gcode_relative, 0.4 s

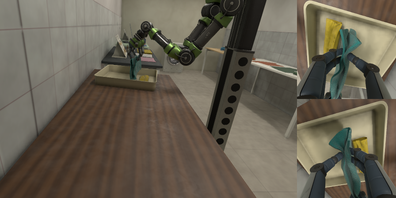R 623 -99 1008, 0 0 -100, -99 14 0, 6, tips 0 -16 145, 12 8 147, -12 8 146. L 630 75 1009, -1 0 -100, 99 14 0, 6, tips 0 10 145, 12 -14 147, -12 -14 146. Base. Camera 471 1402 1249, 2 -93 -37, -99 -6 10

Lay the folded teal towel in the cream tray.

T1 G91 G1 X35.8 Y-0.7 Z-45.6 A0.0 B0.0 C0.0 S0.0
T2 G91 G1 X36.7 Y-0.4 Z-44.6 A-0.1 B-0.2 C-0.5 S0.0
